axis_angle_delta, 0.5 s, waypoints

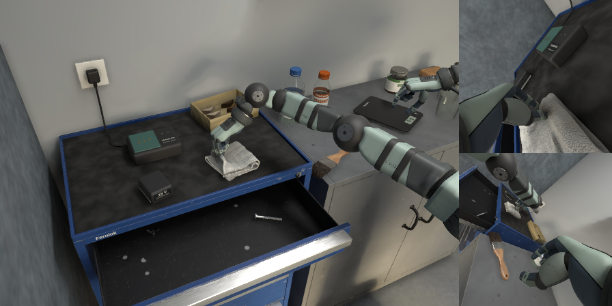R 437 -37 268, 23 22 -95, 67 67 32, 18, tips 13 18 104, 13 61 106, 5 37 63, -8 34 55. L 644 460 162, -1 10 -99, -3 -99 -10, 0, tips 13 -32 106, 14 -46 106, 6 -38 52, -8 -36 47. Camera -87 864 806, 68 -41 -61, -51 -86 0

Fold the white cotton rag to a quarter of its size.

right thumb: 0.0 0.0 0.0; index: 0.0 0.0 0.0; middle: 0.0 0.0 -0.1; ring: 0.0 0.0 0.0
left position: 0.0 0.7 -0.6; rotation: -0.12 -0.49 0.87 0.1; gripper: 3.1; thumb: 0.0 2.2 -0.2; index: -0.1 -2.4 -0.1; middle: 0.0 0.1 0.8; ring: 0.0 0.3 0.8
